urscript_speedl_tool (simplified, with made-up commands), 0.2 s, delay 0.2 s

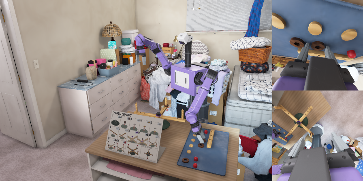R 19 432 1902, 0 100 0, -52 0 86, 94. L 455 948 1414, 41 89 -19, 42 0 91, 55. Base. Camera 1770, -2 34 94, 100 6 0

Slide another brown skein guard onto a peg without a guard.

right: speedl(in_tool([0.000, 0.000, 0.000, 0.00, 0.00, 0.00]), a=5)
right: rq_move(0)
left: speedl(in_tool([0.000, 0.000, 0.000, 0.00, 0.00, 0.00]), a=5)
left: rq_move(168)
set_base([0.000, 0.000, 0.00])
